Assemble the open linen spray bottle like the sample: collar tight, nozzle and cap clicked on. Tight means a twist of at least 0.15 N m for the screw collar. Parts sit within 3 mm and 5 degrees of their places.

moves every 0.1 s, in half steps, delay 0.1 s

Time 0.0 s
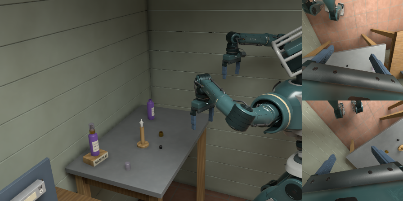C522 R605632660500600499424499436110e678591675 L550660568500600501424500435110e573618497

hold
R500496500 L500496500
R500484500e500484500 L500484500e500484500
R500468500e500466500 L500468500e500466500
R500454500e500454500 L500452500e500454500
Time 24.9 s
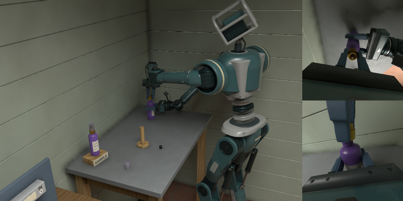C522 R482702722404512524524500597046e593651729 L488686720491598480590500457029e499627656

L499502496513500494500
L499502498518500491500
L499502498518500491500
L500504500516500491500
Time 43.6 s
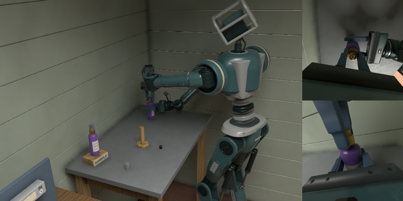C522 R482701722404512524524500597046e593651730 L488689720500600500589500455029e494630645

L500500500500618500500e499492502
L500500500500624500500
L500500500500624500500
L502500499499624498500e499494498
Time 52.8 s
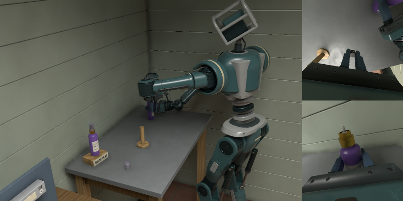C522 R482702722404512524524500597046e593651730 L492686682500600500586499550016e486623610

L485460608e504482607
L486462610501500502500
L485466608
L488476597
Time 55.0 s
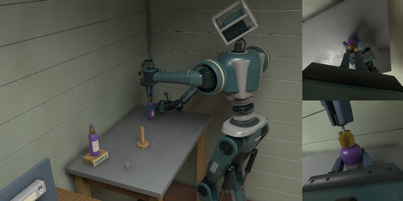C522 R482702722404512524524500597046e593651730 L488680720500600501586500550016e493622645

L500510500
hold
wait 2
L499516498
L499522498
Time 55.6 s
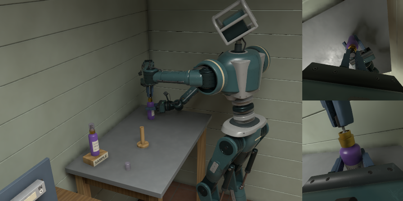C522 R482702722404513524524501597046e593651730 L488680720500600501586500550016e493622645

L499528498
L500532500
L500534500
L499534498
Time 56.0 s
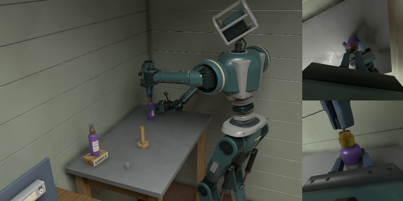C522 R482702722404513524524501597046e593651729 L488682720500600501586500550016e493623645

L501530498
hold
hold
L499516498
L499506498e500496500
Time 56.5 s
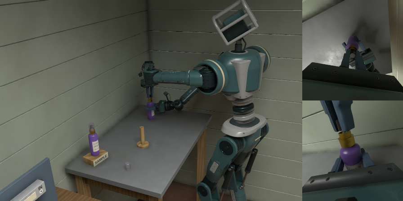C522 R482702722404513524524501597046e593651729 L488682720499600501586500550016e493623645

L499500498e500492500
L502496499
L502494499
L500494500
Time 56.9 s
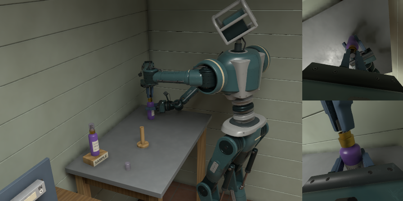C522 R482701722404512524524500597046e593651729 L488682720500600501586500550016e493622645

hold
hold
hold
L500496500500500500511
hold
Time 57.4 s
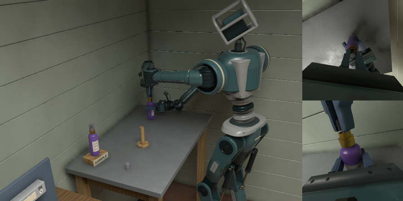C522 R482701721404512524524500597046e593650729 L488682720500600501586500550017e493622645

hold
hold
L500486500500498500519
L499460498500496500500
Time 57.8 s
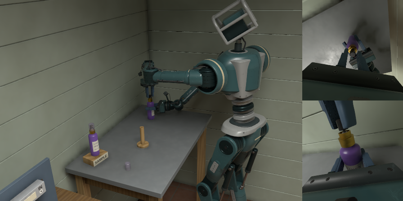C522 R482702722404512524524500597046e593651729 L488680720500600501586500551035e493621645

L495440476500490500500
L488438437500482500500
L479454404500476500500
L475476384499474498500e474488387
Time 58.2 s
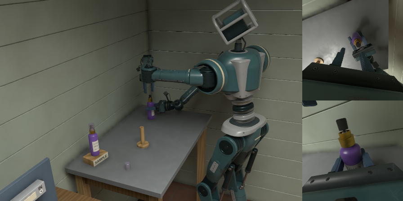C522 R482701722404512524524500597046e593651729 L486668709500600501580500560046e489616633

Re497496503 L476498378498472499500e481494381
L475510376498472499500
L475516376500472500500
L475522374500472500500
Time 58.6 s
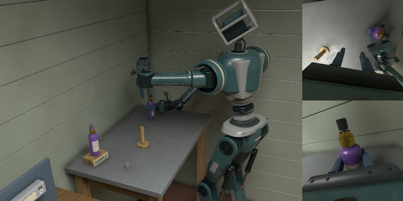C522 R482701722404512524524500597046e592650730 L481669687500600501568500573046e486616615

L475524376499472498500
L476528378498474499500
L474530380498474499500
L474530380500472500500
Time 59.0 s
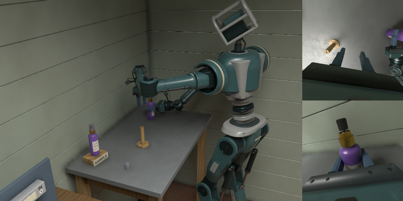C522 R482701722404512524524500597046e592650730 L475675658500600501550500587046e492619584

L474532380500472500500
L477534382500472500500
L475536384499474498500
L475538384500474500500
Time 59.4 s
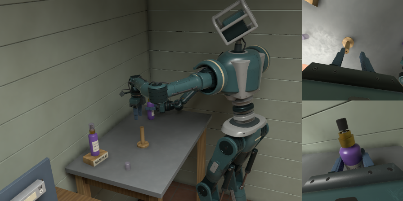C522 R482701722404512524524500597046e592650730 L469682633500600501532499595046e503618565

L475540382500472500500
L475542382500472500500e552498448
L475542384500472500500e546498456
L476544386500472500500e543498463
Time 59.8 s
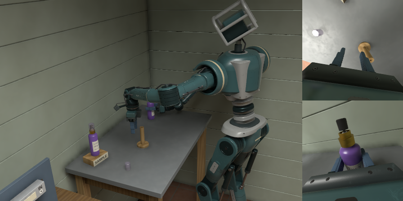C522 R482702722404512524524500597046e592650730 L464691608500600501512499599046e514617554

L474544387500472500500
L476550386498474501500
L478550392498474501500
L479550404500476500500
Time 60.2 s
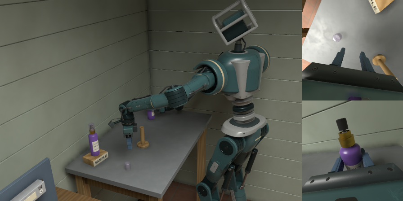C522 R482702722404512524524500597046e592650730 L459701584500600501492499600046e519616550

L484546428500480500500
L490542459500488500500
L498530484
L499514496
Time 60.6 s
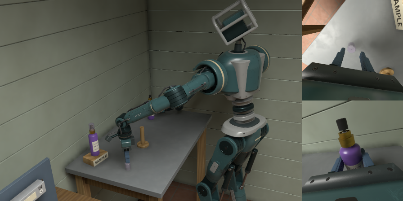C522 R482701722404512524524500597046e592650730 L457709573500600501482499598046e518616551

L500502500
hold
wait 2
L502522499
L504542499
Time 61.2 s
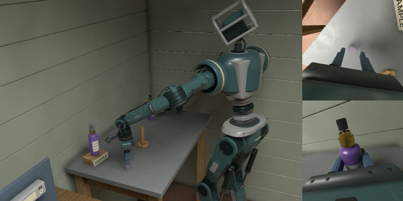C522 R482701722404512524524500597046e592650730 L457710573499600501483499598046e517616551

L502546499
L502536499500498500500
L502522499
L500510500
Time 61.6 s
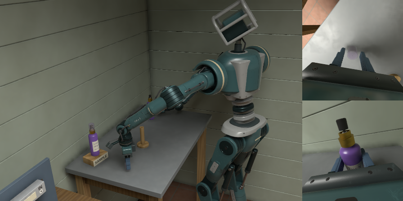C522 R482701722404512524524500597046e592650730 L457718573500600501482499598046e514617554

hold
hold
L500500500500500500473
hold
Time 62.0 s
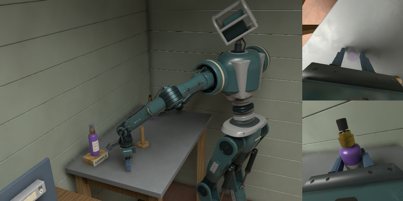C522 R482701722404512524524500597046e592650730 L457719573500600501482499598046e513617554

hold
hold
hold
hold
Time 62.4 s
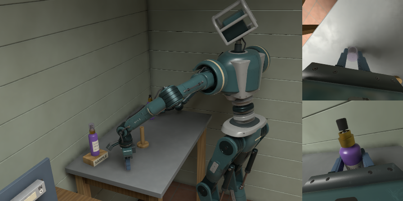C522 R482701722404512524524500597046e592650730 L457719573500600501482499598029e513617554

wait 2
L501472504e515500485
L504444513e529498477
L510424543
L516418572499500498500
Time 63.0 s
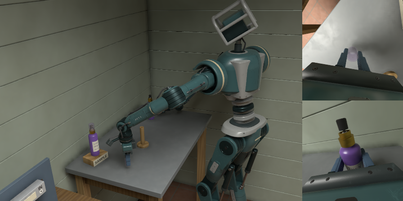C522 R482701722404512524524500597046e592650729 L458709577499600501482499598029e518617550

L521424594499502496500
L521434604
L523444610501500496500
L524450614
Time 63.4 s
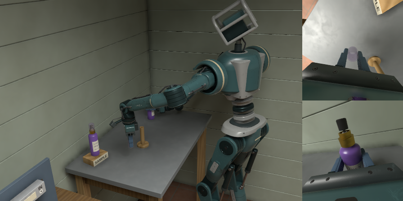C522 R482701722404512524524500597046e592650729 L463695598501600501482500598029e516616552

L525456616
L525460616501500498500
L523462616
L523464616501500496500
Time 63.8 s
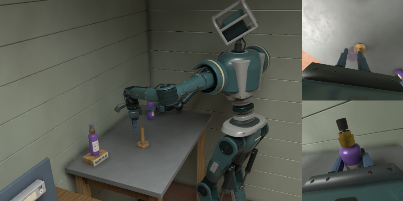C522 R482701722404512524524500597046e592650729 L467687619503600501482499598029e510617557

L525468618
L525470618
L524470620501500498500
L524472620e450498593
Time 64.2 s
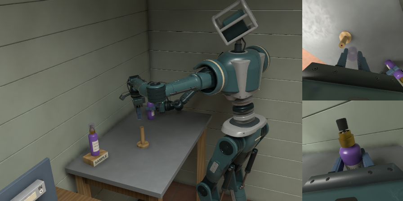C522 R482701722404512524524500597046e592650729 L472680644505600501482499598029e498619572

L524474620e455492598
L524474620499500498500e461490605
L526478620
L524480620501500498500
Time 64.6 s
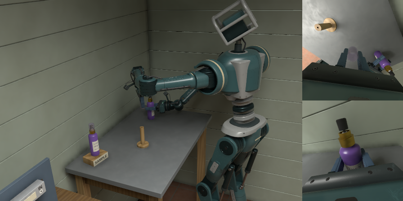C522 R482702722404512524524500597046e592650730 L478674673507600501482500598029e487618599

L524482622
L524482622
L524486622502500499500e507494619
L524488620501500498500e517490618
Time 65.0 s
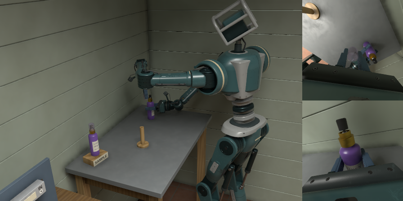C522 R482701722404512524524500597046e592650729 L483670699509600502482500598029e487617623

L521496610e524496606
L519504596502500499500e527504596
L512516563e522508562
L505524532502502499500e510508528
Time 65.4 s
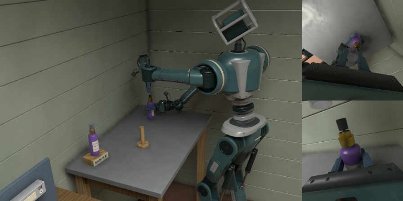C522 R482701722404512524524500597046e592650729 L488671719510599502482500598029e492617643

L500518508
hold
L500500500
hold
hold
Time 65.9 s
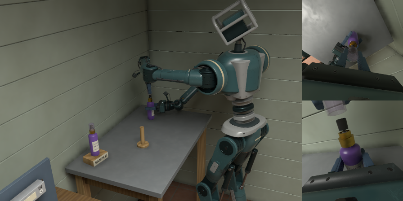C522 R482701722404512524524500597046e592650730 L488673720510599503483499598029e492618644

L501508502
L502514501502500499500
L502520501
L500520500
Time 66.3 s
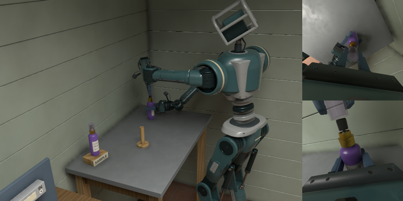C522 R482701722404512524524500597046e592650730 L488676720510599503483498598029e492619644

L500520500
L500518500
L500514500
L500510500
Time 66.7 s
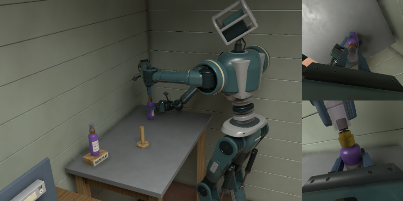C522 R482701722404512524524500597046e592650730 L488680720511599503482499598029e492621644

L500506500
L500506500
L502504501
L504502501499500504500
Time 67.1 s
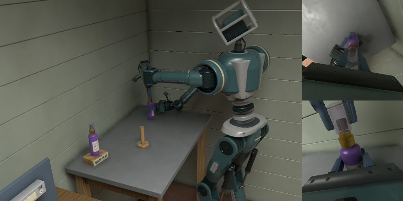C522 R482702722404512524524500597046e592650730 L488681720510599503482499598029e492622644

L504502501498500509500
L502502499499498511500
L500502500499500511500
L498502501498500509500
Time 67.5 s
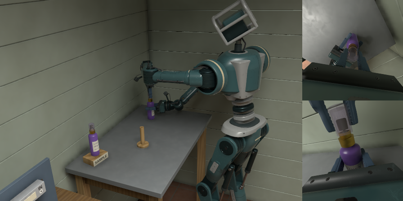C522 R482701722404512524524500597046e592650730 L488681720503600502482498598029e492621644

hold
L500500500499500502500
hold
hold
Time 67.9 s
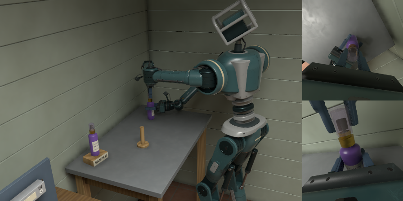C522 R482701722404512524524500597046e592650730 L488682720501600501482499598029e493621645

L500508500
L500514500
L500518500
L500520500
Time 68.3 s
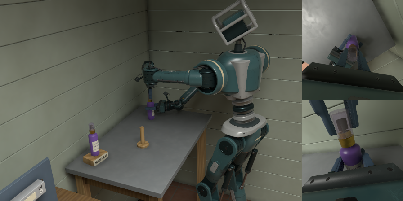C522 R482702722404513524524501597046e592650729 L488683721501600502482499598029e493621645

L500524500
L500528500
L500530500
L500534500
hold
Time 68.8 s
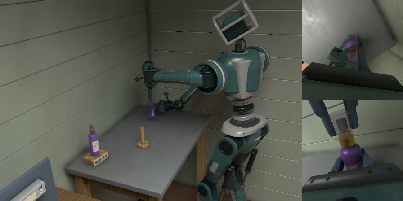C522 R482702722404513524524501597046e592650729 L488683720500600501482499598029e493622645

hold
hold
hold
L500518500
L499506498
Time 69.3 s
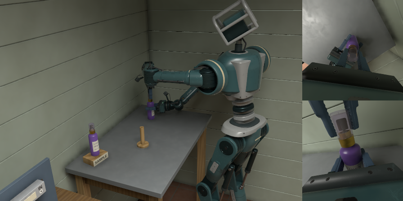C522 R482702722404513524524501597046e592650729 L488683720500600501482499598029e493622645

L500500500
L500496500
L500494500
L500494500
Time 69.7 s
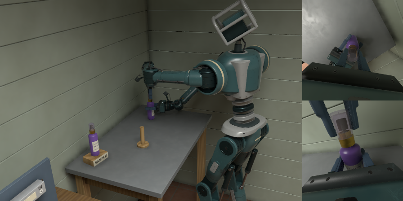C522 R482701722404512524524500597046e592650730 L488683720500600501483499598029e493622645

hold
hold
hold
R500504500500500500515 L500496500500500500511
hold
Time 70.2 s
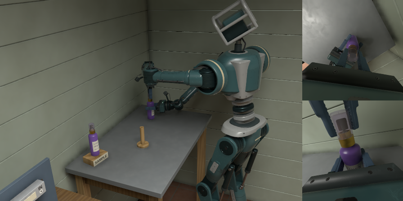C522 R482701722404512524524500597051e592650730 L488682720500600502483499598035e493621645

hold
R500500500
R512498497500500500518 L500490500500500500520
R531496493 L502468499e498478501
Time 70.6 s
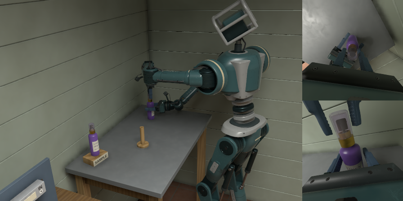C522 R483701721404512524524500597070e593650730 L488681720500600501482499598049e493621645

R551494490 L502444499
R566492485 L500428500
R566492483 L498430501
R552494487 L500442500
